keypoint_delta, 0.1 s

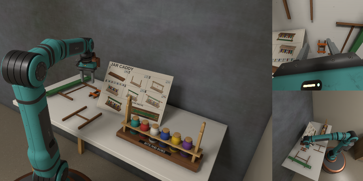R -246 579 1249, 6 100 -1, -96 7 29, 60. Camera 735, 4 44 89, 100 -10 0

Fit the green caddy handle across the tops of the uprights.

R451515553492502495496498508
